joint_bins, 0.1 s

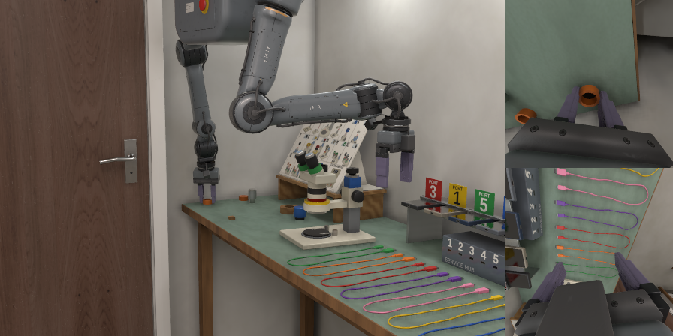R joints -22 -3 20 122 21 -102 35, 269 -380 248, 0 0 -100, -96 -27 0, 94. L joints 31 62 -111 62 -7 -5 155, 215 606 21, 10 14 -99, -83 56 0, 36. Torso joints 701. Base. Camera -783 -1559 528, 48 86 -16, 88 -48 0

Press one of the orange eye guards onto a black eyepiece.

128 128 128 128 128 128 128 255 133 137 129 147 123 118 124 72 128 128 128 128
